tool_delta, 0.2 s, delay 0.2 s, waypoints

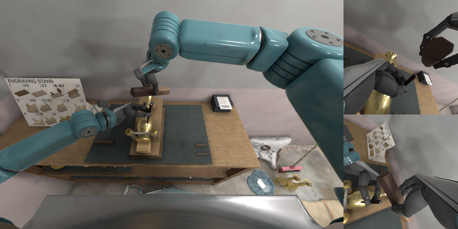R -78 297 354, 7 100 -2, -63 6 77, 29, tips 14 25 124, 23 68 125, 7 70 125. L -104 390 313, 95 31 4, 15 -34 -93, 4, tips 14 -36 125, 23 -55 126, 7 -55 125. Base. Head 0 52. Camera 643, 0 79 61, 100 0 0

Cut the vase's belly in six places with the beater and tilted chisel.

R484486506492508501486t504532488i498484495m499483493 L501499509506492502496t504480492i498513495m499507497 B500500500 E499498
